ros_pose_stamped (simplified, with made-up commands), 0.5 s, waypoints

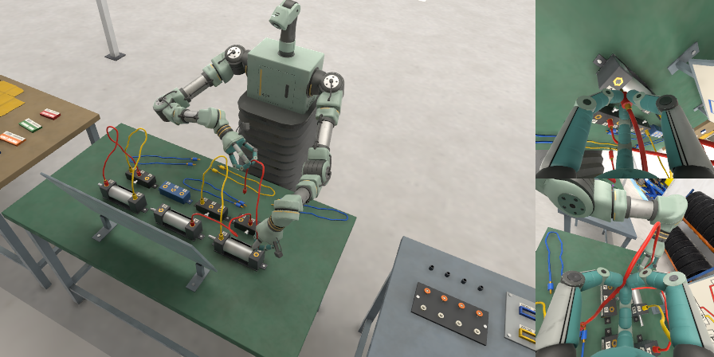R 452 68 280, 36 87 -35, 92 -39 0, 6, tips 0 -12 132, 8 6 132, -9 7 131. L 657 211 121, 9 -33 -94, 95 -24 18, 9, tips 0 12 146, 9 -5 145, -13 -8 146. Base. Camera 1346 515 1234, -65 -27 -71, -44 90 6
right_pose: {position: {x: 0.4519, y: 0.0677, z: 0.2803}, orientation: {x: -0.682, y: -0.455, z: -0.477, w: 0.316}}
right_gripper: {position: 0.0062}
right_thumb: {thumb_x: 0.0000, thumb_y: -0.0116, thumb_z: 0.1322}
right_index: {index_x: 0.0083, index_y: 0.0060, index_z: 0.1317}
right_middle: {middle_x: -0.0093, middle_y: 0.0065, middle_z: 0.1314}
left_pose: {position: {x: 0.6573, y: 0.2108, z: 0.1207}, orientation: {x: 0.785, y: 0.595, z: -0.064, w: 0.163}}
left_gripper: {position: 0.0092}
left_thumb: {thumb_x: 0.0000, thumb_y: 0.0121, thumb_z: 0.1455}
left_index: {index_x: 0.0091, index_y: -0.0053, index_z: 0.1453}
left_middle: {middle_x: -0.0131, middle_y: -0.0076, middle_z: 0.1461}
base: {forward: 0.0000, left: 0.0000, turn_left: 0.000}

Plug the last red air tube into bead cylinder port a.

right_pose: {position: {x: 0.4511, y: 0.0691, z: 0.2810}, orientation: {x: -0.682, y: -0.455, z: -0.477, w: 0.316}}
right_gripper: {position: 0.0000}
right_thumb: {thumb_x: 0.0000, thumb_y: -0.0084, thumb_z: 0.1299}
right_index: {index_x: 0.0046, index_y: 0.0029, index_z: 0.1290}
right_middle: {middle_x: -0.0063, middle_y: 0.0035, middle_z: 0.1290}
left_pose: {position: {x: 0.6562, y: 0.2123, z: 0.1208}, orientation: {x: 0.785, y: 0.595, z: -0.064, w: 0.163}}
left_gripper: {position: 0.0235}
left_thumb: {thumb_x: 0.0000, thumb_y: -0.0136, thumb_z: 0.1285}
left_index: {index_x: -0.0214, index_y: 0.0091, index_z: 0.1204}
left_middle: {middle_x: 0.0169, middle_y: 0.0165, middle_z: 0.1181}
base: {forward: 0.0001, left: 0.0003, turn_left: 0.000}
